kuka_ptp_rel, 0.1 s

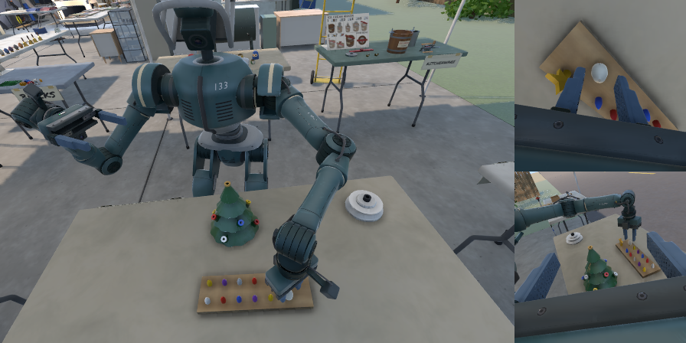R joints 39 29 8 116 -70 88 -25, 401 -155 370, 12 98 -14, 99 -12 3, 110. L joints 76 39 -74 63 -102 91 67, 582 311 65, 0 -1 -100, 70 -71 1, 38. Torso joints 314. Base. Camera 830 295 659, -74 -14 -66, -15 99 -4

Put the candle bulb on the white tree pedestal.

L: PTP_REL {A1 -0.64, A2 -0.25, A3 -0.18, A4 -0.48, A5 -0.22, A6 -0.83, A7 -0.20}
